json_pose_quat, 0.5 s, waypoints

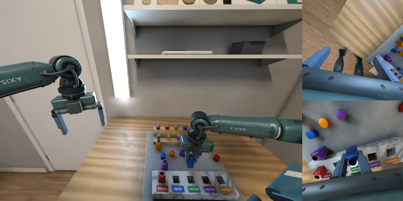R 328 -334 109, 0 -1 -100, -47 -88 0, 27. L 492 62 305, 0 0 -100, 0 -100 0, 110. Base. Camera 114 -38 541, 84 -37 -40, -41 -91 0
{"right": {"position": [0.328, -0.334, 0.109], "rotation": [0.003, 0.970, -0.244, 0.002], "gripper": 0.027}, "left": {"position": [0.492, 0.062, 0.305], "rotation": [0.000, -1.000, 0.000, 0.000], "gripper": 0.110}, "base": [0.000, 0.000, 0.000]}

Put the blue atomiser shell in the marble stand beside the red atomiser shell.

{"right": {"position": [0.312, -0.251, 0.105], "rotation": [0.001, 0.976, -0.218, 0.001], "gripper": 0.021}}
